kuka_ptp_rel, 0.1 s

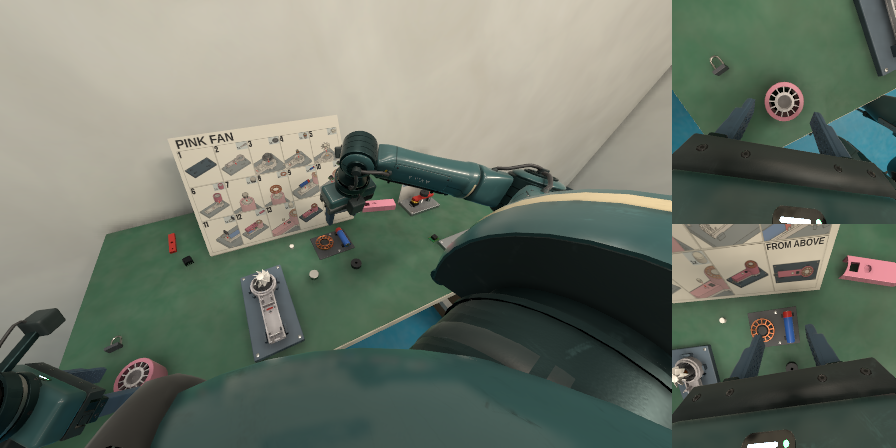R joints 44 64 -45 122 -121 93 54, 435 -305 107, 31 -7 -95, -12 -99 3, 58. L joints 60 67 -75 134 -113 70 15, 356 189 72, 21 -26 -94, -78 -62 0, 78. Torso joints 391. Base. Camera 96 -47 502, 58 -41 -71, -58 -82 0

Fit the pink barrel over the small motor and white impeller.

R: PTP_REL {A1 0.05, A2 -0.07, A3 -0.03, A4 -0.07, A5 -0.02, A6 0.04, A7 -0.02}
L: PTP_REL {A1 -0.77, A2 -0.78, A3 -0.48, A4 -1.00, A5 -1.11, A6 -0.60, A7 -0.09}
